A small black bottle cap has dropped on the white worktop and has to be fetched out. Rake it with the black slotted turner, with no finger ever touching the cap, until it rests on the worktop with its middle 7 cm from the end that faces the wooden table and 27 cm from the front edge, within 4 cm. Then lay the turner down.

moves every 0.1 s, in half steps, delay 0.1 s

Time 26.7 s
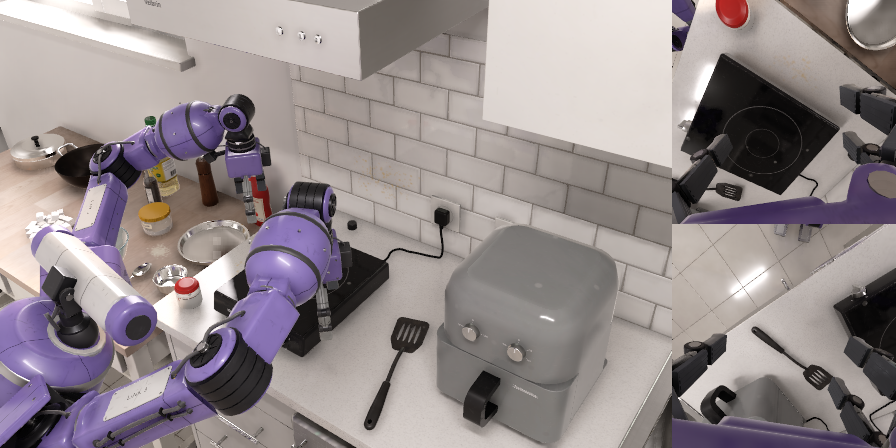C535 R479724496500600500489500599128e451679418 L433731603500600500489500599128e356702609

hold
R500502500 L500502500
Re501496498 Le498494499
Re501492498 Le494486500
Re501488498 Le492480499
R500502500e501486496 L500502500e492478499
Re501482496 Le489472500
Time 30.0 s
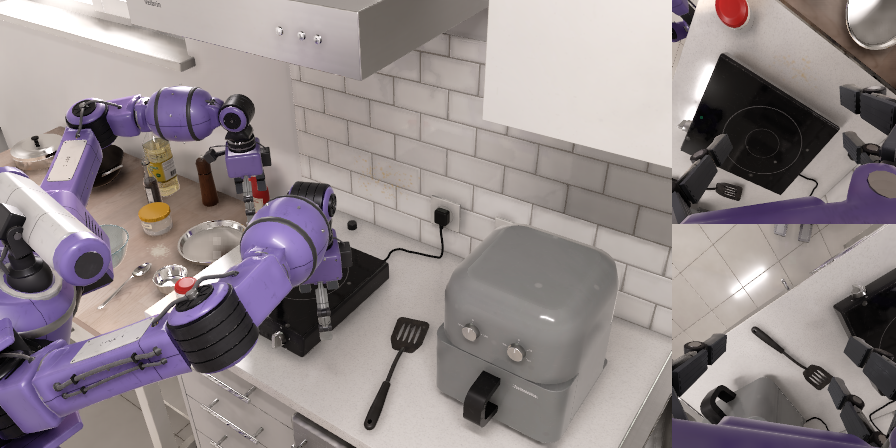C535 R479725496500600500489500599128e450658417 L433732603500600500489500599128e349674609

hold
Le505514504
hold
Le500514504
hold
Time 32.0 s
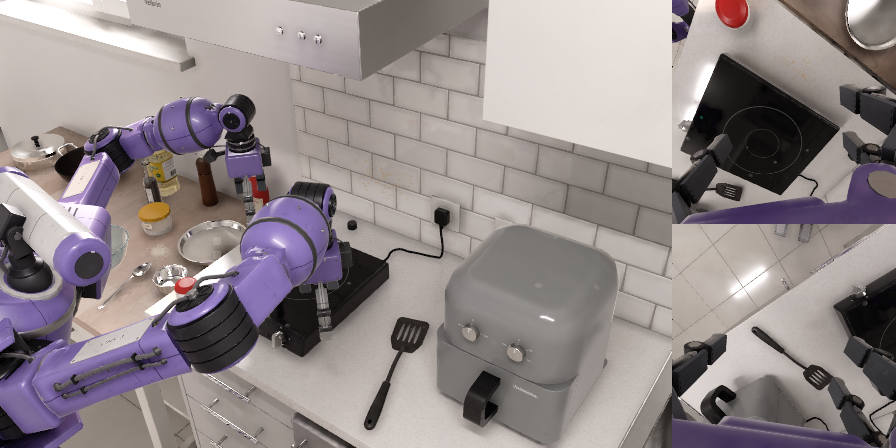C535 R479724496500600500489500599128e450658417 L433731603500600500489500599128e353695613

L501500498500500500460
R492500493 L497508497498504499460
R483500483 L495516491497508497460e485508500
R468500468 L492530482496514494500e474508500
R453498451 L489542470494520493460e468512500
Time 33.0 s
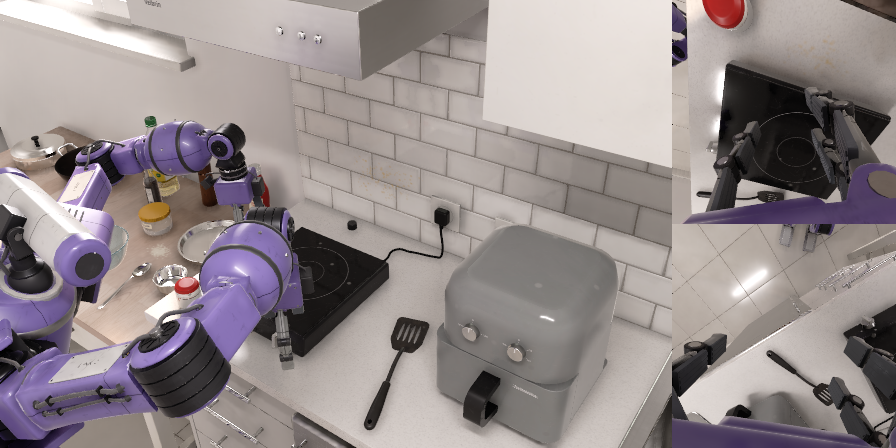C535 R461725478501600500489500599128e442655395 L431746591508599492518507598054e346703614

R473502470 L517522431499536491500
R486502486 L524516430499536493500e532492500
L528512429500536494500e546482499
Re501500503 L531506433502534494500e546460499
L527504438502528494500
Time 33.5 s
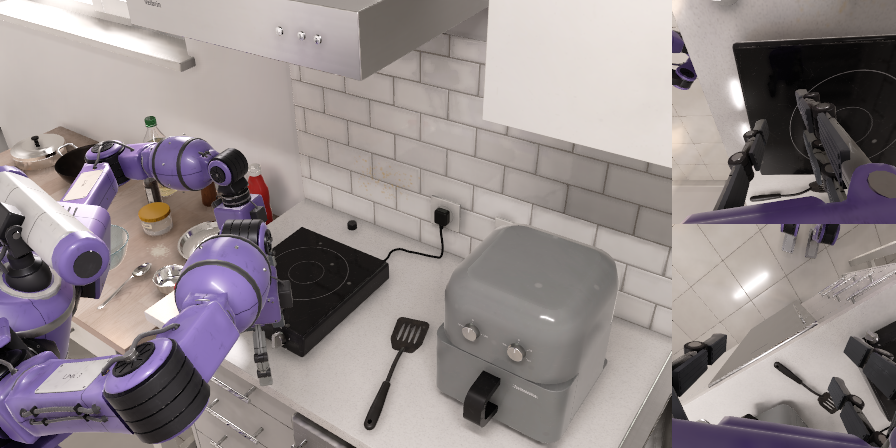C535 R454724471501600500489500599128e438654388 L436752571512599488551505586042e352701614

L529498443500526494500e549474496
Re499498502 L530498447501526496500e555522496
R500500500 L533498451501524496500
L534502447501524496500
L542498437504530495500
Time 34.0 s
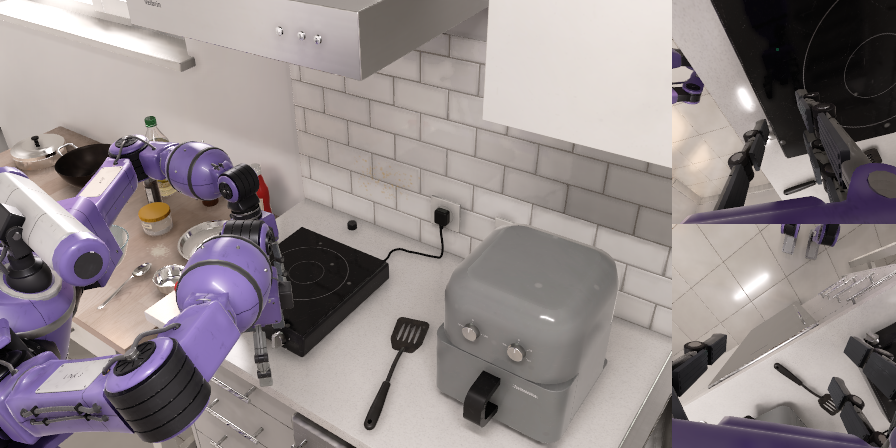C535 R454725470500600500489500599128e439654388 L444753556512598487572501570042e368701612

L549498427506534496500
L555498423507536499500
L558500424507536499500
L562502426505536498500
L562502426507536499500e595508441
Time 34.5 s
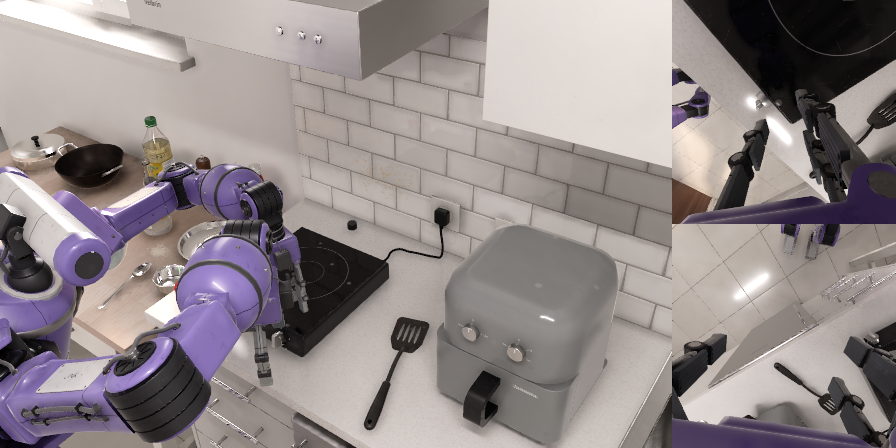C535 R454725470500600500489500599128e438654388 L457753537510599489590496543042e396716602

L562504426507536499500e588492441
R500500500 L565504429507536499500e582496436
L569508431506536500500e576488434
L571510431506536500500e571478431
L572514434506536500500e565486425
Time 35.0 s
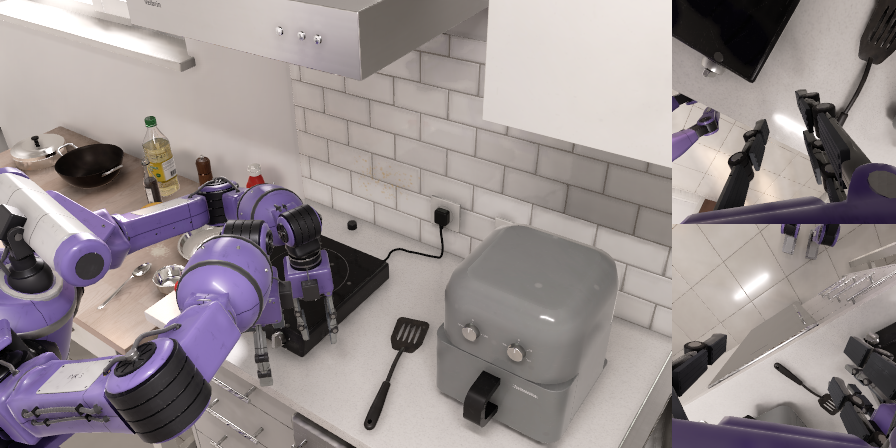C535 R454724470500600500489500599128e438654388 L475754517506600493599495509042e421716584

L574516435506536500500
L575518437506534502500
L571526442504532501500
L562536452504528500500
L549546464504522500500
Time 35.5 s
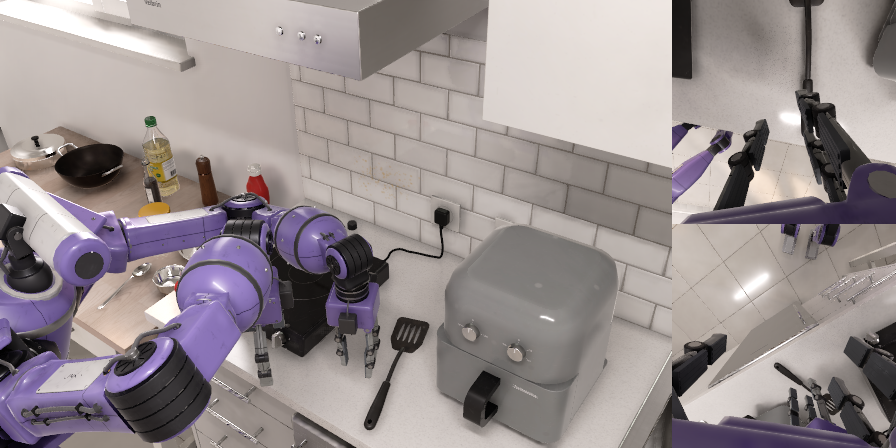C535 R454725470500600500489500599128e438654388 L495759499501600498597499475042e438713560

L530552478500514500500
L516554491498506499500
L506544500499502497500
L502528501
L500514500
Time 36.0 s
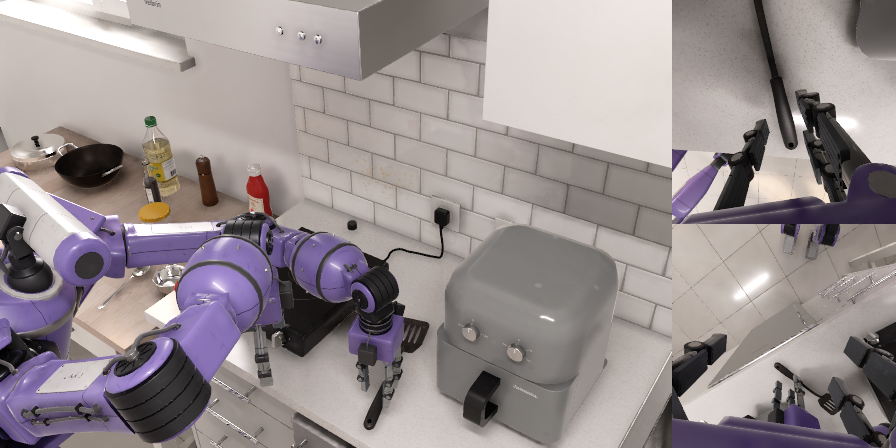C535 R454725470500600500489500599128e438654388 L503772493499600500593501463042e441717550

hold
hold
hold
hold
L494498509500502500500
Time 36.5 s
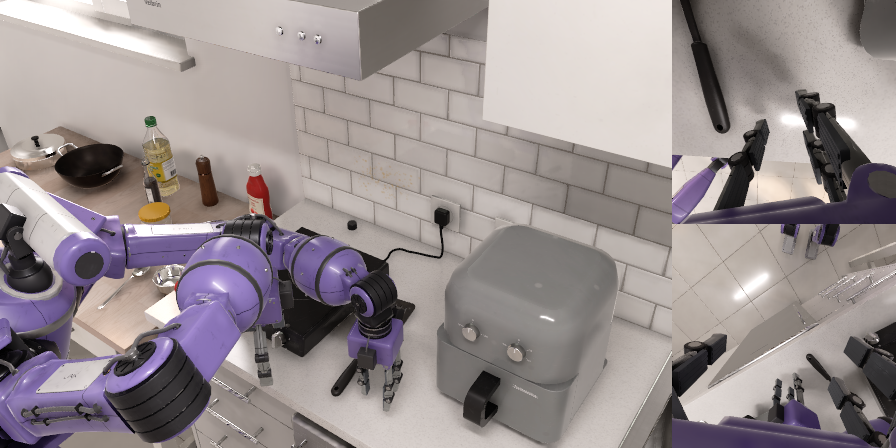C535 R454724470500600500489500599128e438654388 L503773493500600500593500463042e441718550

L486498518500504500500
L476498533500506500500
L469496546500510500500
L462496558500514500500
L457498565499514502500
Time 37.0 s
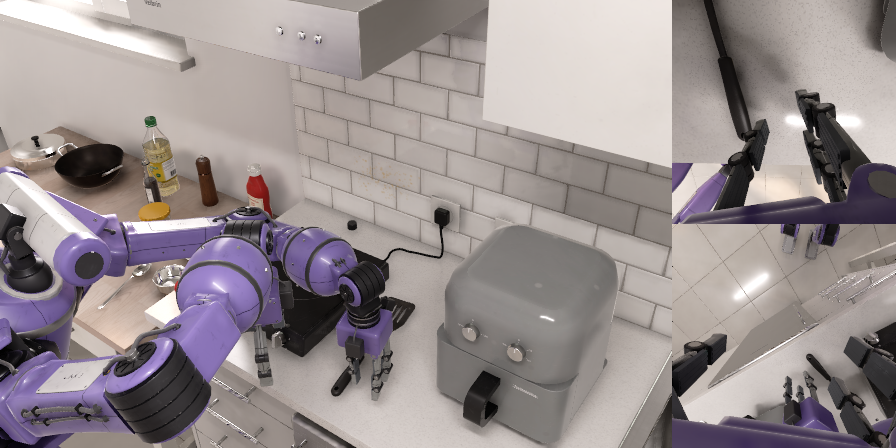C535 R454725470500600500489500599128e438654388 L497773501501600500590499457042e438719558

L459500559501512503500e467492562
L466502547501510503500
L477504530499506502500
L490506515499504502500
L495504507
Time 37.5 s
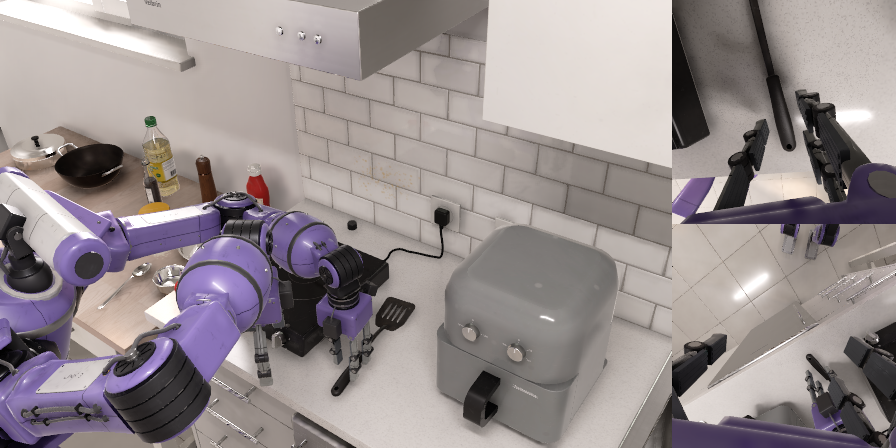C535 R454724470500600500489500599128e438654388 L488773514500600500586499449042e429718573

hold
hold
hold
L501504498
L501512498
L500520500500498500500
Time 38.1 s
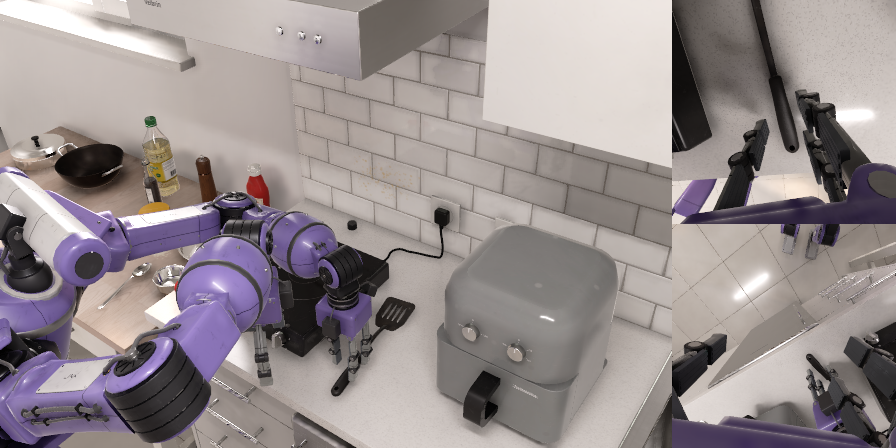C535 R454724470500600500489500599128e438654388 L488774514500600500586500449042e429719574

L500524500
L500524500
L500522500
L500516500
L500508500
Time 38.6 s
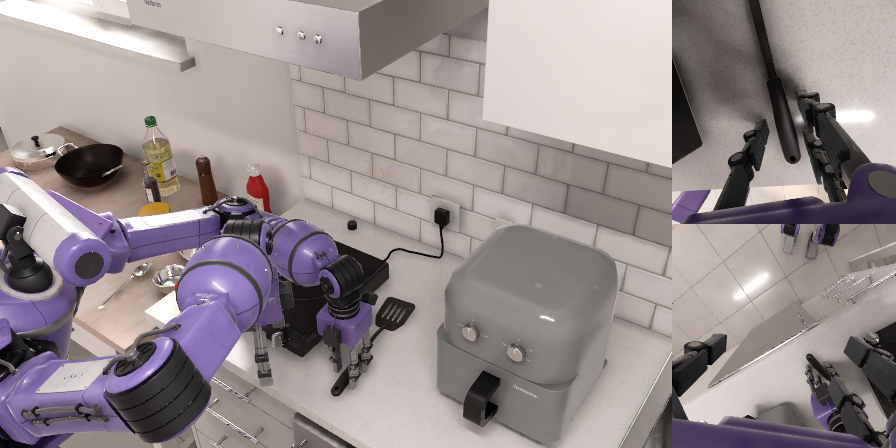C535 R454724470500600500489500599128e438654388 L488780514500600500586500449042e428722573

hold
L500500500500500500460
L500500500500500500460
L501500498500500500460
L501500498500500500462
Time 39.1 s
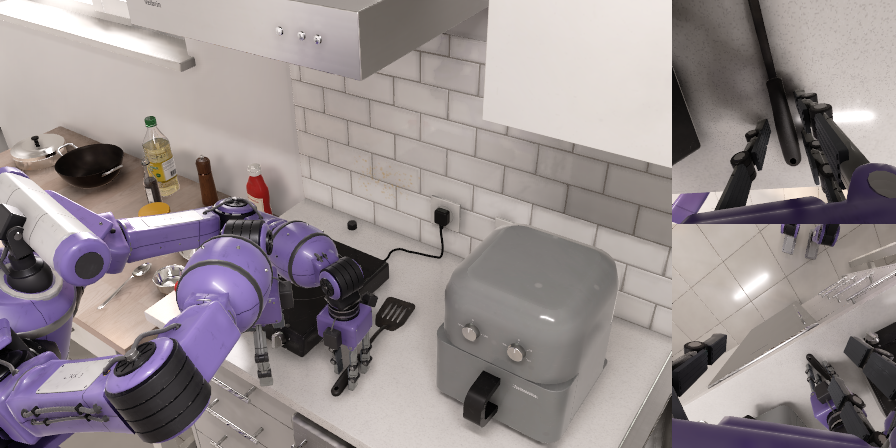C535 R454724470500600500489500599128e438654388 L488781514500600500586500449031e428722573

L500500500
hold
hold
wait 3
L500492500500498500500
L501484498500494500500
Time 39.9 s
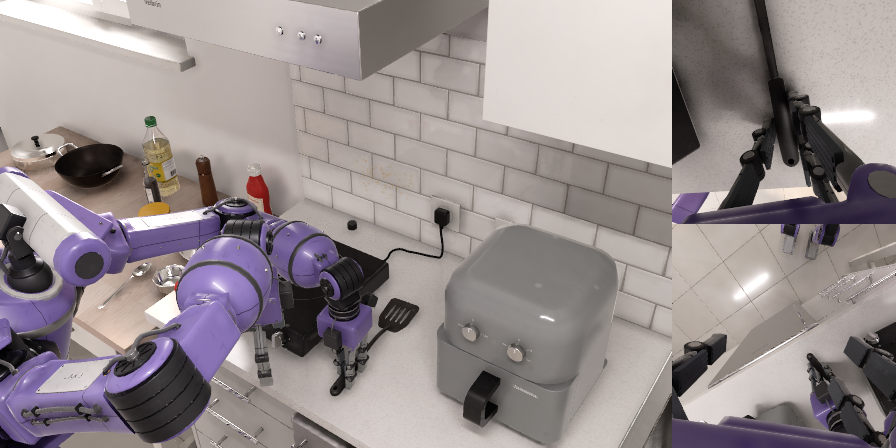C535 R454724470500600500489500599128e438654388 L488781514500600500586500450023e428722573

L507466494498490499500
L512450487497484501500
L520434482497478503500
L528422474495472502500
L536416474495468502500
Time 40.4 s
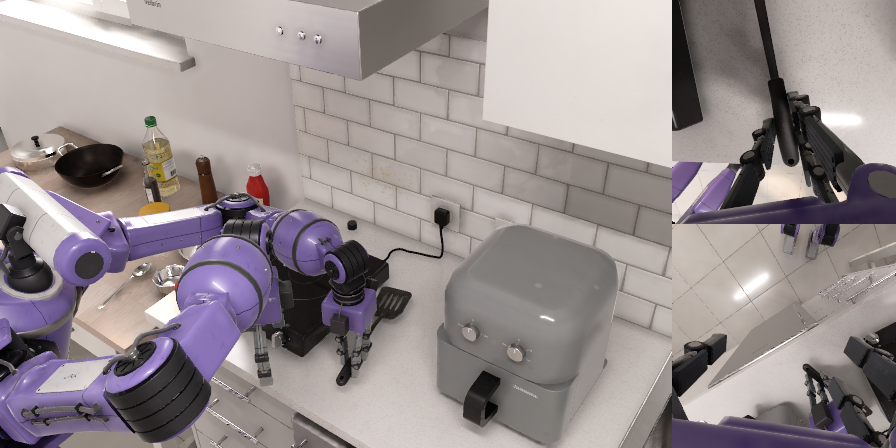C535 R454724470500600500489500599128e438654388 L491768511499600497593500464023e431718571

L540416475493466501500
L540418480490466503500
L541418489491466501500
L543424506489468500500e512458486
L543434522486470499500e503464499
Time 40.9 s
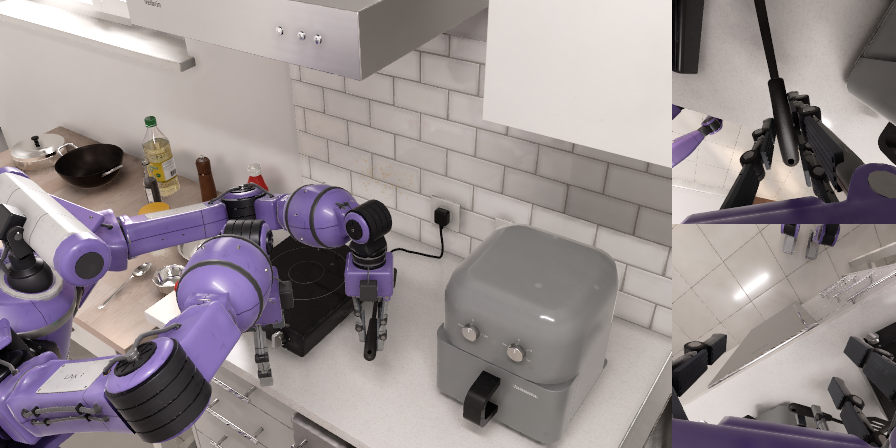C535 R454725470500600500489500599128e438654388 L502745506499599488600501495023e438708562

L544444541481470499500e495474513
L543450558480470496500
L538458571480472496500
L537458575479472494500
L534462582479472494500
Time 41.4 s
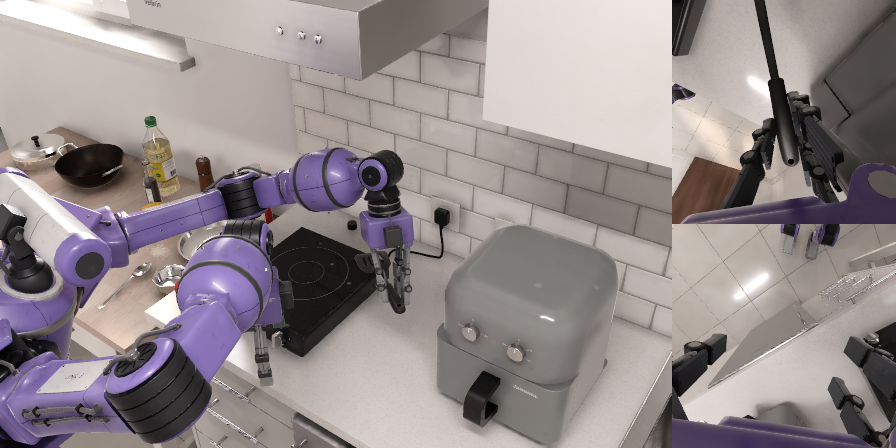C535 R454724470500600500489500599128e438654388 L514730521506595470597501523023e436701566

L532462588480472492500
L526462590480472490500
L523464593480472490500
L518466595480472490500
L513466596481472488500
